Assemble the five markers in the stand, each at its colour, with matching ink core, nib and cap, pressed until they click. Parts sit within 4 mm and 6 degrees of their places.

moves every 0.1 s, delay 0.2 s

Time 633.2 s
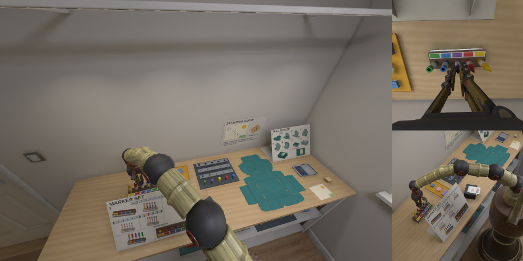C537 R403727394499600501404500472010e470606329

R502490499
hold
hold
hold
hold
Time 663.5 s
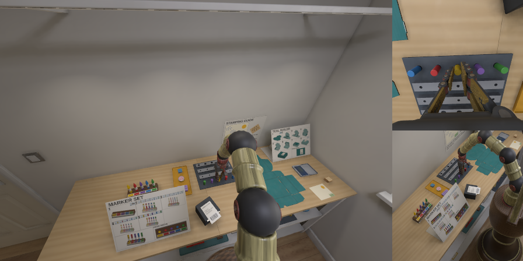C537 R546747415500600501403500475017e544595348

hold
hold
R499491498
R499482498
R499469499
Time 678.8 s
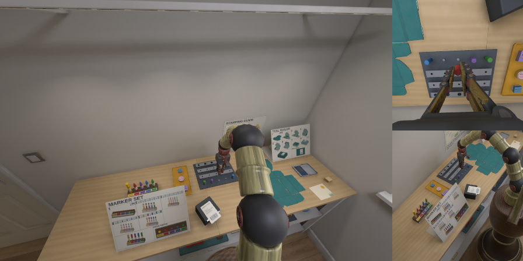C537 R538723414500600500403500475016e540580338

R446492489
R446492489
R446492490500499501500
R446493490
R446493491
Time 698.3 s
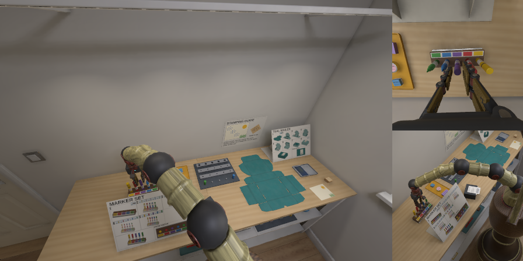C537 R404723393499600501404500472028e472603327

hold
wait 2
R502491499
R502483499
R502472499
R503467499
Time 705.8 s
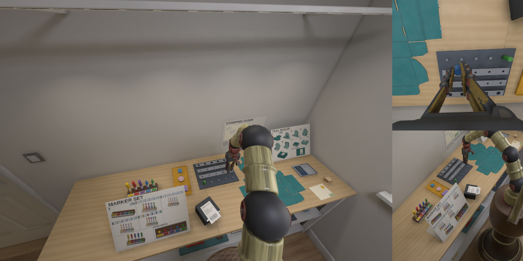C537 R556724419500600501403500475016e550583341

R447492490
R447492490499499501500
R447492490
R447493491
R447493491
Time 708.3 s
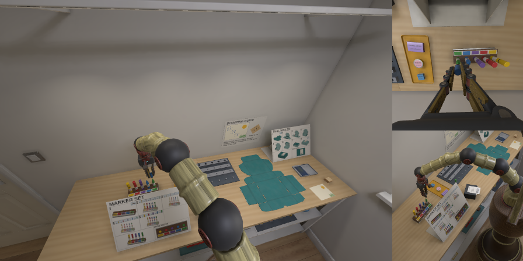C537 R420709397500600500404500472016e482589327

R492508498
R500504499
hold
hold
R501498499
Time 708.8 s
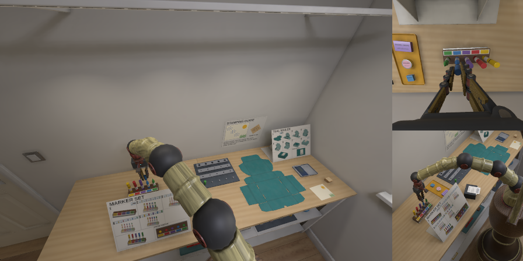C537 R414713396499600500404499472016e478593327

hold
hold
hold
R503497500
hold
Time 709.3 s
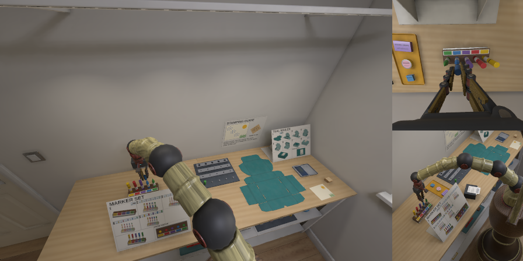C537 R414713396499600500404499472016e478593327

R503498499
hold
hold
R502503499
R502508499
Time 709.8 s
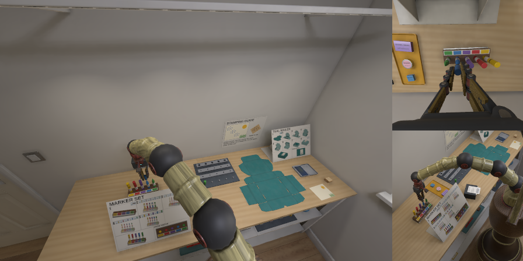C537 R414713396499600500404499472016e479593327

R502511499
R501509499
R501509499
R502508499
R502508499
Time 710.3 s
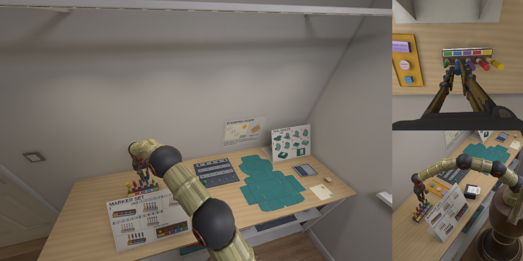C537 R414719396499600500404499472016e478596328

R502507499
R502508498
R502508498
R503508498
R503510497
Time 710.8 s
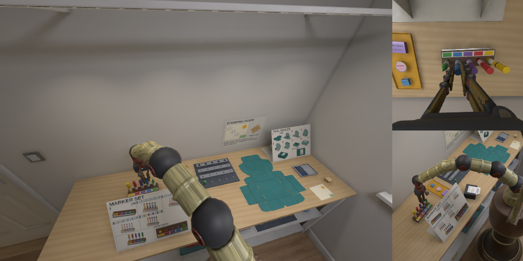C537 R414723396499600501404499472016e477598329

hold
hold
R502505498
R502500499
R502495499
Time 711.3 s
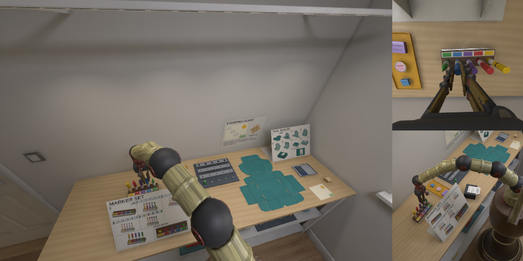C537 R413723397499600500404499472016e476599330

R502491499
R503491498
hold
hold
hold
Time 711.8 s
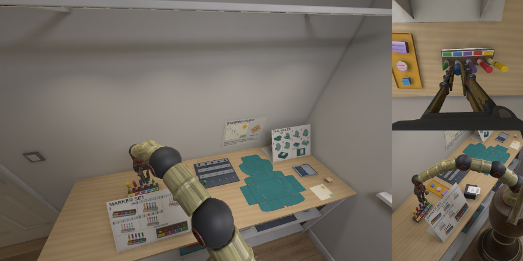C537 R414721396499600500404499472016e478597328

hold
R501501500
R501504499500500500512
R501503499
R501501499
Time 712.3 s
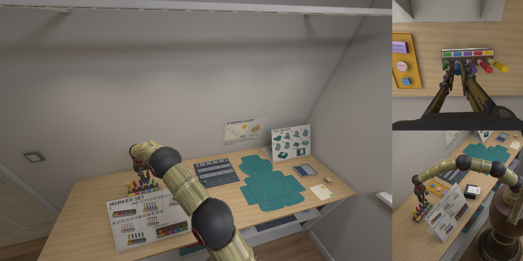C537 R414723396499600500404499472016e477598329

hold
hold
R502498499
hold
hold
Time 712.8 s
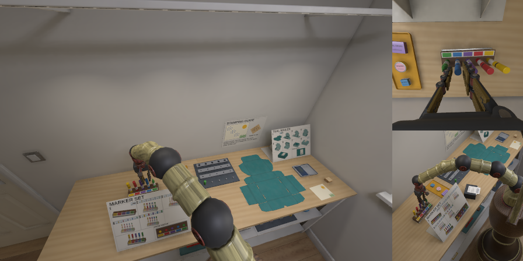C537 R414723396499600500404499472029e477598329

hold
R501491499
R501483499
R502472499
R504468499
R511472500
R522483501
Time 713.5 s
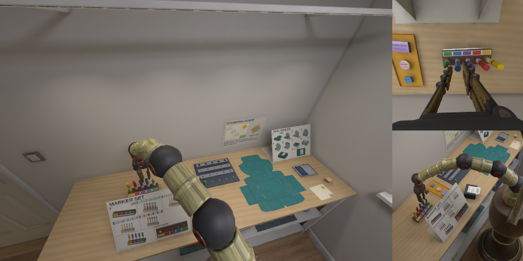C537 R415714396499600501404499472029e479593327

R536496503
R547505505
R553510505
R554512505
R553513504
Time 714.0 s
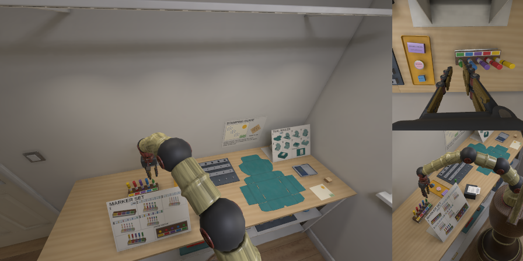C537 R433713398498600500404499472029e489585327

R553514504500501499500
R553513505
R553513505
R553514504
R553513505500501499500
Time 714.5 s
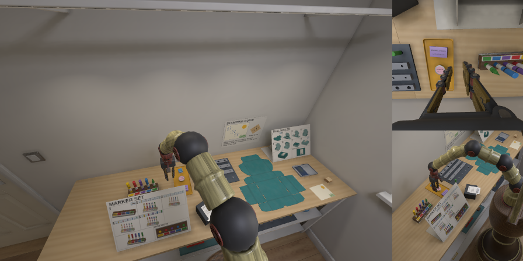C537 R461721401499600500404499473029e501582331

R553513505
R553514505
R553514504
R553513504501501500500
R553513505
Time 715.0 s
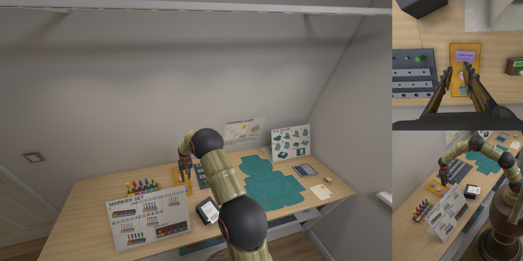C537 R488730404499600500404499474029e514583336

R552513505
R546512504500501499500
R539510503
R527506502
R517503500
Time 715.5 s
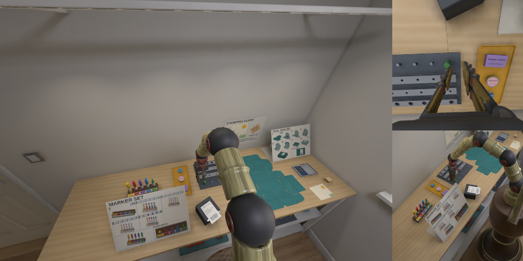C537 R513737407499600500403499475029e526585340

R507500500
hold
hold
hold
hold
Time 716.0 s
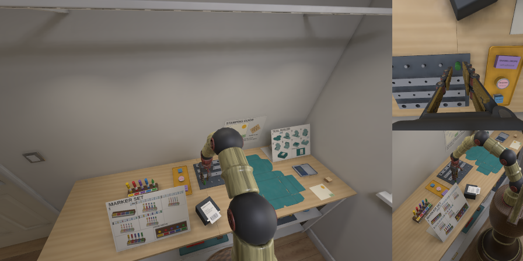C537 R518738408499600501403499475029e529586341

hold
R500498498
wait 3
R500506500
R500513500
R500517499
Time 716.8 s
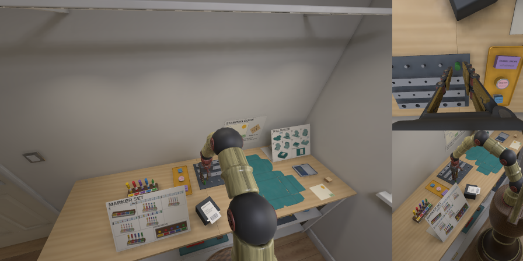C537 R518739408499600501403500475029e529587342

R500515500500500500472
R500511499
R500504499
R500499499
hold
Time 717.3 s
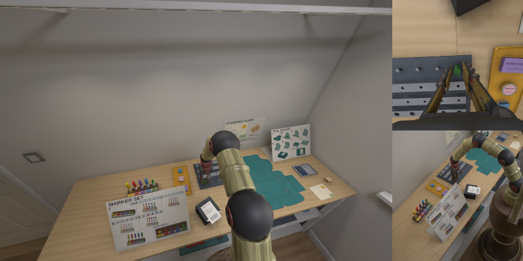C537 R517746407499600500403499475028e528592344

hold
hold
hold
hold
R501492499
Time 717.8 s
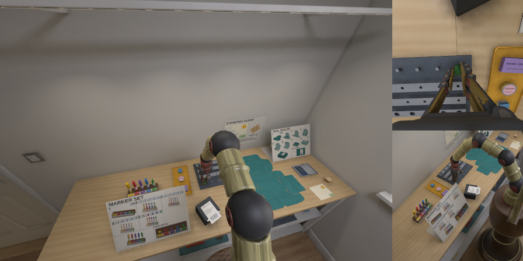C537 R517746408499600500403499475017e528592345

R501484499
R500474499
R498468498
R488468497
R475473496
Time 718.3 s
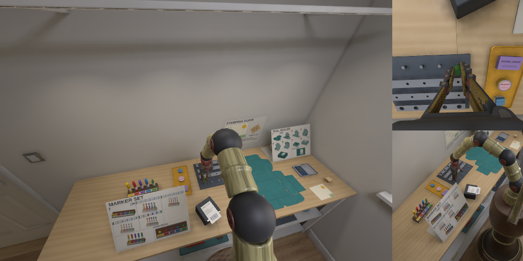C537 R517735407499600501403499475016e528586341

R461480496
R452484496
R448487495500499500500
R448488494
R449489494
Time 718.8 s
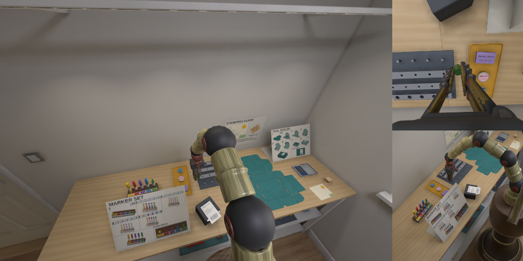C537 R497727406500600500403500475016e518581335

R449488494
R449489494500499501500
R449489495
R449489495500499501500
R449488495
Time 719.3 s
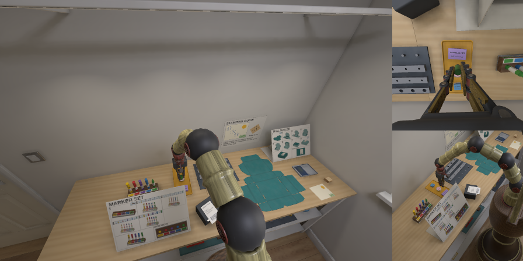C537 R466721403500600501404501474016e505581332

R450489494500499501500
R450488495
R450489494500499501500
R451489495
R456489495
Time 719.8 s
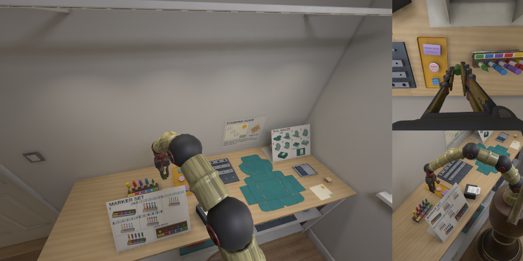C537 R441717400500600501404500472016e492585329

R464491496
R476493497
R486495498
R495496499
hold
